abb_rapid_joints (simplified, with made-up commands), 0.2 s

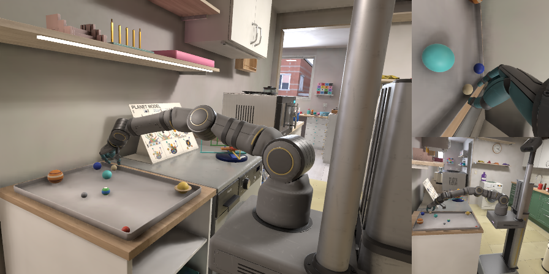R joints 11 72 32 39 -74 38 8, 750 -65 40, 15 -57 -81, 97 26 0, 20, tips 13 17 105, 13 62 106, 5 36 62. Torso joints 525. Base. Camera -39 624 348, 46 -87 -18, -88 -48 5
MoveAbsJ [10.7,71.5,32.1,38.9,-73.5,37.9,7.5], v10, fine, tool0;
g_MoveTo 19.6;
Set_thumb [12.9,17.0,104.5];
Set_index [12.7,62.1,105.8];
Set_middle [5.4,36.4,62.4];
Set_torso [524.7];
Set_base [0.0,0.0,0.0];

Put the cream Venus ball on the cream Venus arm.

MoveAbsJ [10.2,73.5,30.9,38.3,-74.2,36.5,8.9], v80, fine, tool0;
g_MoveTo 11.5;
Set_thumb [12.9,23.0,104.5];
Set_index [12.7,55.1,105.8];
Set_middle [5.6,36.4,62.1];
